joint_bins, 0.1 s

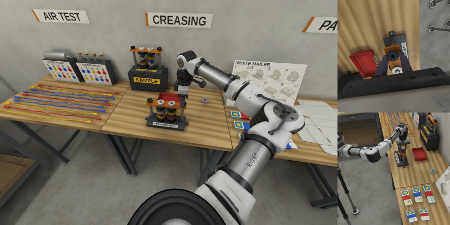R joints 47 98 -84 94 99 -95 -40, 775 11 1018, 0 0 -100, -100 3 0, 31. Torso joints 667. Base. Head 8 45. Camera 251 12 1461, 70 10 -71, 14 -99 0

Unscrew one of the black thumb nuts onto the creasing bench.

128 128 128 128 128 128 128 1 128 128 128 128 128 128
